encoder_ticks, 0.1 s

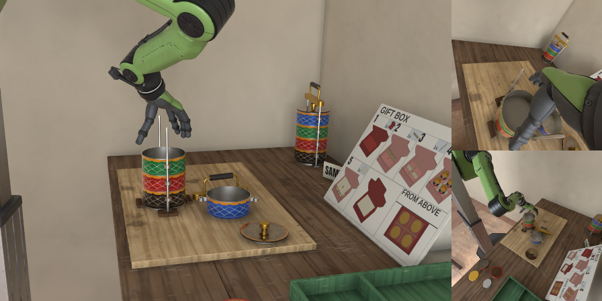R joints -48 61 130 -61 95, 283 -367 988, 4 8 -100, 77 -63 -2, 96, tips 14 -30 114, 23 119 118, 4 120 123, -14 118 118. Torso joints 892. Base. Camera -971 -454 1322, 96 -6 -28, -6 -100 2
1505,2742,3522,1358,3131,96,14,-30,114,23,119,118,4,120,123,-14,118,118,892,0,0,2048

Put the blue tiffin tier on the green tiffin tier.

1511,2726,3513,1365,3114,96,15,-31,115,23,119,118,4,121,123,-14,119,117,919,0,0,2048
